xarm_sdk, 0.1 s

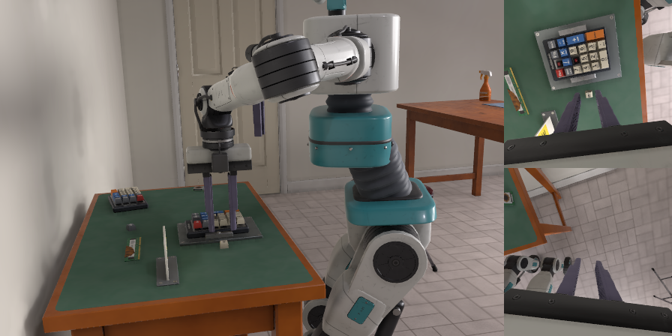R 327 -411 912, 0 0 -100, -9 -100 0, 33. L 308 291 828, 0 -1 -100, -96 -28 0, 33. Base. Camera 71 1297 1181, 16 -96 -22, -99 -16 -4
right.set_servo_cartesian([327.3, -411.0, 911.8, -180.0, 0.2, -4.9])
right.set_gripper_position(219)
left.set_servo_cartesian([307.7, 291.3, 828.5, 180.0, -0.6, -73.5])
left.set_gripper_position(222)
base.move(0.0, 0.0, 0.0)

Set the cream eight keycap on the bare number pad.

right.set_servo_cartesian([327.3, -410.9, 911.8, -180.0, 0.2, -4.9])
left.set_servo_cartesian([306.0, 289.0, 825.1, 180.1, -7.0, -73.9])
left.set_gripper_position(202)
base.move(-0.1, 0.1, 0.0)
